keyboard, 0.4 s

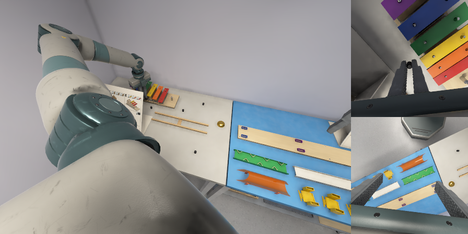R 423 280 127, 0 100 0, -63 0 78, 128. L -217 675 691, 0 100 0, 73 0 68, 13. Base. Head 51 52. Camera 1548, 0 80 61, 100 0 0

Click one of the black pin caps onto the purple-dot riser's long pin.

L> a13 r52 w32 q7 x13
